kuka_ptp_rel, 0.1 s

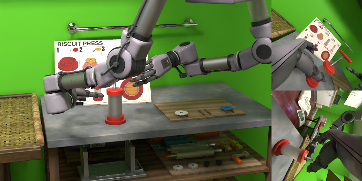R joints -23 6 100 -98 58 9, 363 -79 937, 86 35 -38, -38 92 -1, 90, tips 15 -6 124, 25 99 126, 5 99 125, -11 40 66, -27 38 59. L joints 20 3 56 89 -75 -19, 485 40 894, -37 -92 -17, -93 37 0, 90, tips 15 6 124, 25 -99 125, 5 -100 125, -11 -40 66, -27 -37 60. Torso joints 570. Base. Camera -571 1296 1349, 55 -79 -27, -83 -56 -1

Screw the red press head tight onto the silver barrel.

END
